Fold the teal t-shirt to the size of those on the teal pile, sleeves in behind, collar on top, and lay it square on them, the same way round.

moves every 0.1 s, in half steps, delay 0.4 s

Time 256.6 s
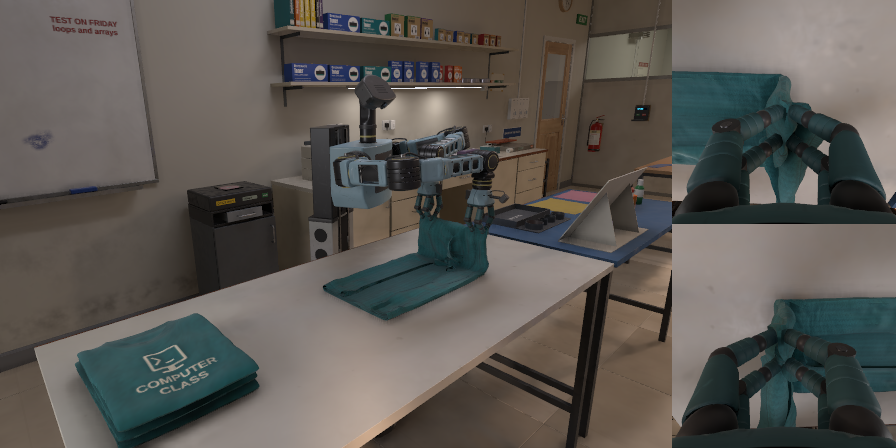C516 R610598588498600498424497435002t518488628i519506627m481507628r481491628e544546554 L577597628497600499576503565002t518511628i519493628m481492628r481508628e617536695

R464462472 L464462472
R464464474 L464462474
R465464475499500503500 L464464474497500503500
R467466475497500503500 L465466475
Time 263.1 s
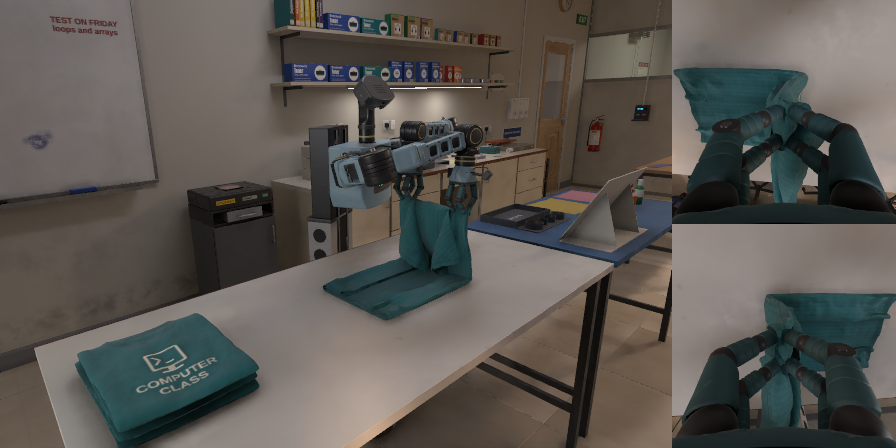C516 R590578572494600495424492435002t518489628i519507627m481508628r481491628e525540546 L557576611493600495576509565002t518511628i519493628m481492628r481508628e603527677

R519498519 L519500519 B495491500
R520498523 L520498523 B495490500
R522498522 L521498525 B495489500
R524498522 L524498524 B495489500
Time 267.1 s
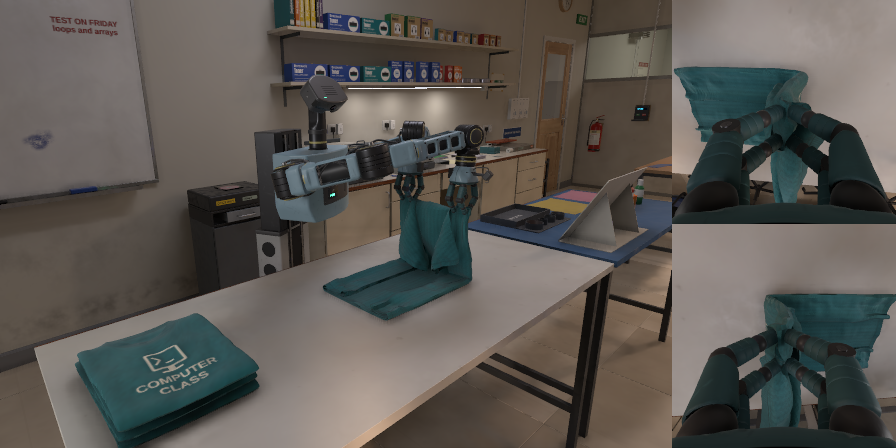C516 R591578571494600495424492435002t518489628i519507627m481508628r481491628e523537549 L557576611493600495576509565002t518511628i519493628m481492628r481508628e575536687

L504498505 B499497500
R501498504 L501498504
hold
hold
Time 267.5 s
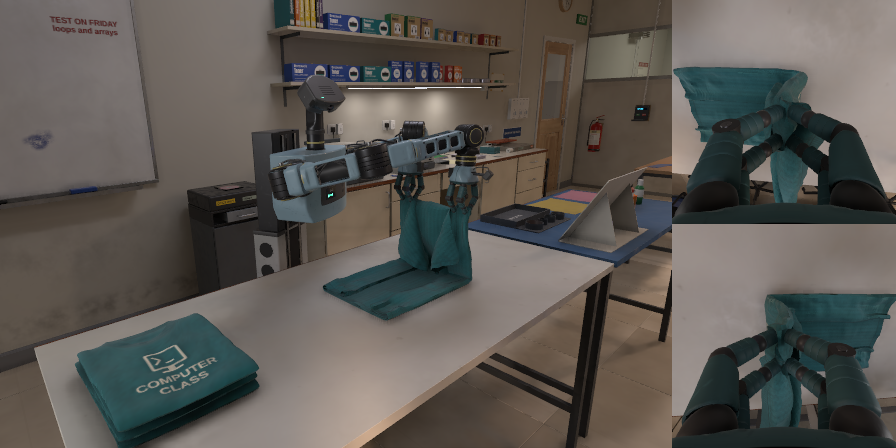C516 R591578572494600495424492435002t518489628i519507627m481508628r481491628e522537552 L557576611493600495576509565002t518511628i519493628m481492628r481508628e573537687

hold
hold
hold
hold
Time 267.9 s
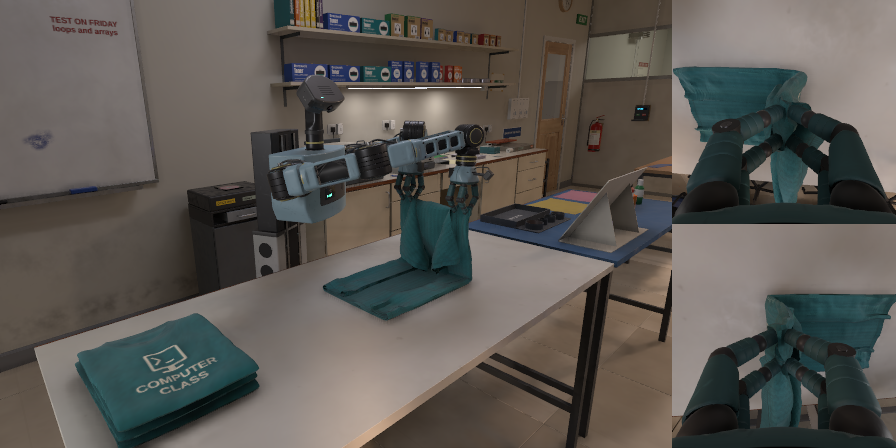C516 R591578572494600495424492435002t518489628i519507627m481508628r481491628e522537553 L557576611493600495576509565002t518511628i519493628m481492628r481508628e573537688

hold
hold
hold
hold
hold
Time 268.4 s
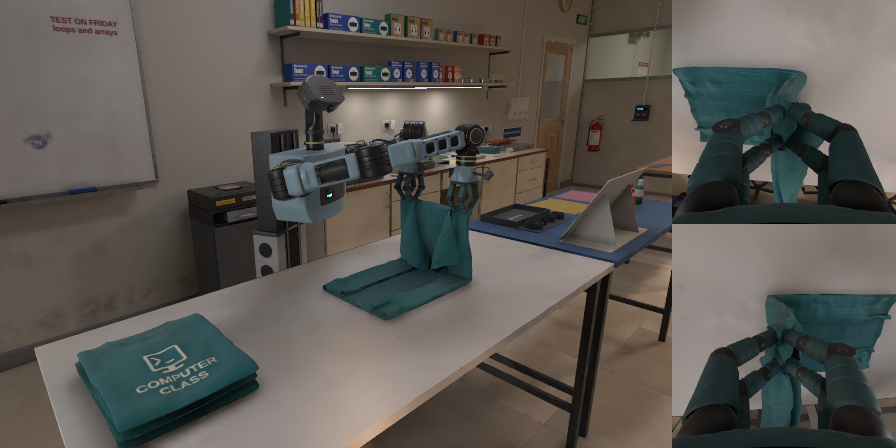C516 R592578572494600495424492435002t518489628i519507627m481508628r481491628e522537553 L558576611493600495576509565002t518511628i519493628m481492628r481508628e573537688

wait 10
R490500495 L492500494
R484502488 L484502490
R476502483 L478504484
R472504479499500503500 L472504479498500501500
R469504476 L469506476
R467506475 L467508475
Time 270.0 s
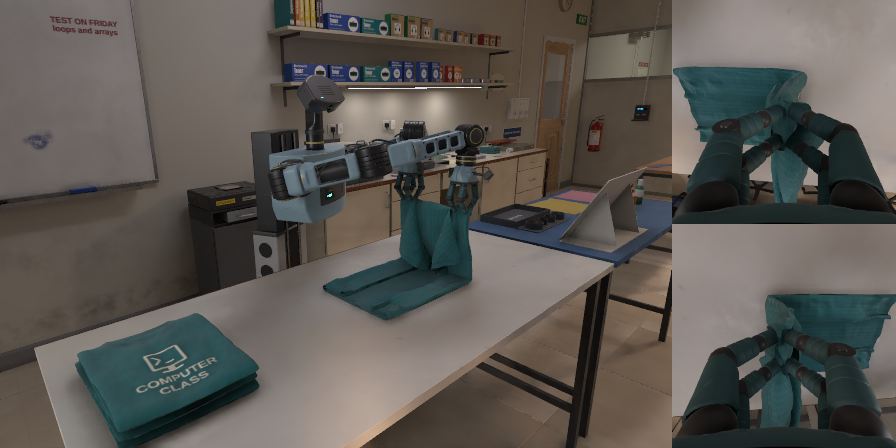C516 R591578572494600494424492435002t518489628i519507627m481508628r481491628e522537553 L557576611493600495576509565002t518511628i519493628m481492628r481508628e573537688

R464508474 L464510474499500503500
R462510472499500503500 L461510470
R461512470 L459512469499500503500
R459514469499500503500 L459514469
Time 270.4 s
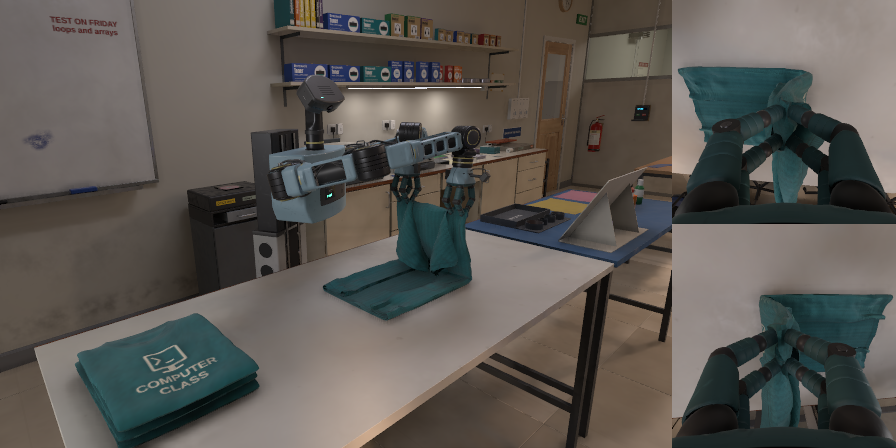C516 R588579569493600494424491435002t518489628i519507627m481508628r481491628e520537547 L554577608493600494576509565002t518511628i519493628m481492628r481508628e573537685

R458516467499500503500 L456518468496500501500
R458518467 L456520468
R456520468497500503500 L456522466497500503500
R456522468 L456522466
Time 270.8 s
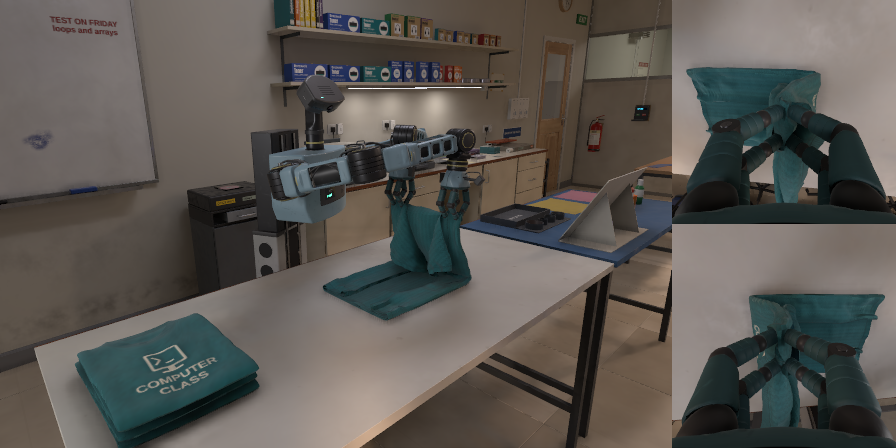C516 R582581564492599493425490435002t518489628i519507628m481508628r481491628e517537539 L548579603492599494576510565002t518511628i519493628m481492628r481508628e573536680

R456526468497500503500 L456526466
R456530466 L456530466497500503500
R457534465499500504500 L454534468
R457536465 L454538468497500503500
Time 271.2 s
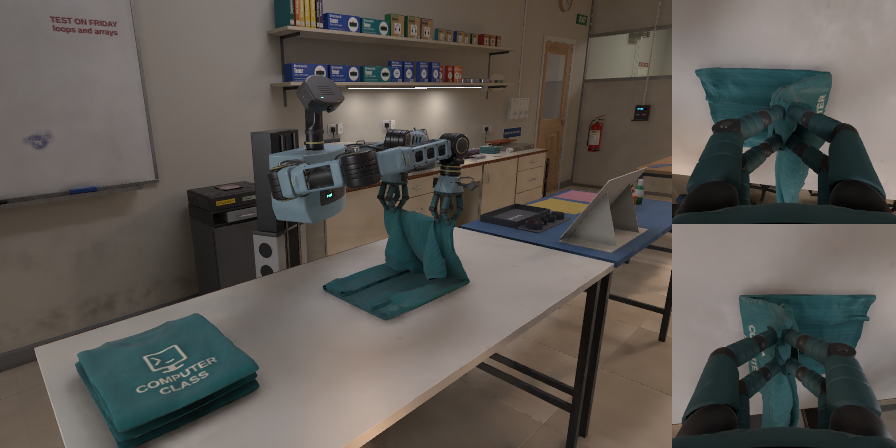C516 R576584559492599492425489435002t518489628i519507628m481508628r481491628e512539531 L541582598491599492575512565002t518511628i519493628m481492628r481508628e573537674

R458540467497500505500 L456542468497500503500
R459542469 L456544468
R459544469497500503500 L456546468497500503500
R459544469 L457548470
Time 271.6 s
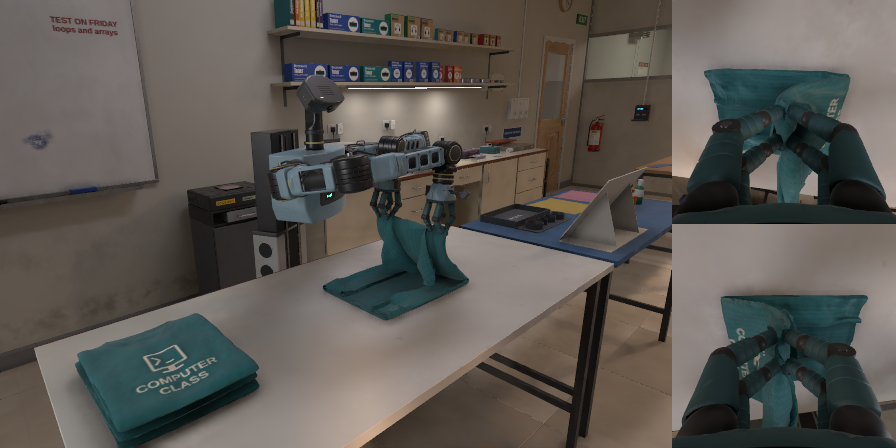C516 R569589554490599491425487435002t518489628i519507628m481508628r481492628e507541524 L535587593490599492575513564002t518511628i519493628m481492628r481508628e573538667

R459546469497500503500 L459548469497500503500
R461546470 L459548471
R462546472 L462546472497500503500
R462544474499500503500 L462546474
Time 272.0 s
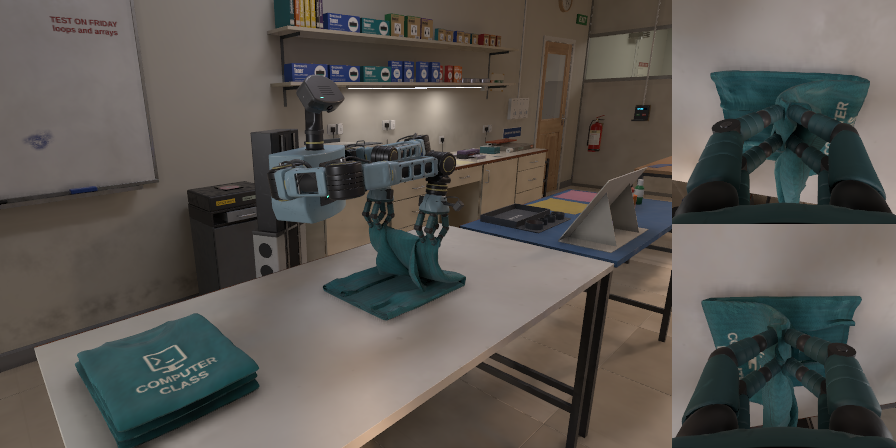C516 R564595549489599490425485436002t518489628i519507628m481508628r481492628e502544519 L529593588489599491575515564002t518511628i519493628m481492628r481508628e572540660

R464544474499500503500 L464546474496500501500
R465542475499500503500 L465546475
R467544475 L465546475496500501500
R467542477497500503500m500472482 L467544477
